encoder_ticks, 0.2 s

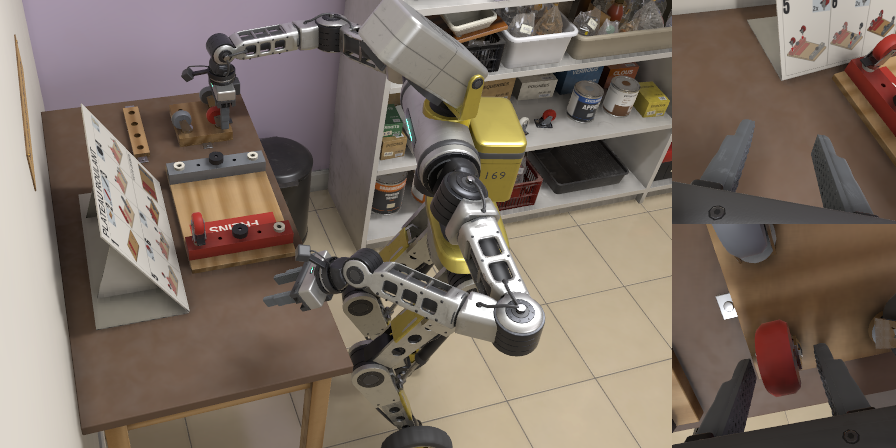R joints 76 53 -77 74 -99 89 7, 517 -373 875, 0 0 -100, 23 -97 0, 50. L joints 103 103 -110 137 -114 37 22, 403 305 969, 73 -30 -61, -37 -93 0, 50. Torso joints 377. Base. Camera 475 1341 2169, -12 -71 -70, -99 9 8
2915,2656,1171,2889,926,3066,2123,50,3218,3218,801,3611,747,2471,2300,50,377,0,0,2048

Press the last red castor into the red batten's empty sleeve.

2914,2656,1171,2889,926,3064,2124,50,3218,3219,801,3612,747,2471,2300,50,377,0,0,2048
